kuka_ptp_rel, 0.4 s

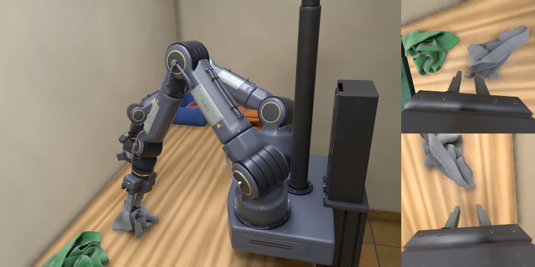R joints 17 65 40 75 -55 62 -48, 575 -105 112, 0 17 -98, 100 -8 -2, 38. L joints -40 53 -32 110 -27 16 26, 488 120 115, 30 14 -94, -25 -94 -22, 30. Torso joints 575. Base. Camera -46 979 809, 29 -86 -41, -95 -29 -5

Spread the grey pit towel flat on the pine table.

L: PTP_REL {A1 9.07, A2 -4.61, A3 6.65, A4 1.47, A5 -4.54, A6 -1.77, A7 -11.15}
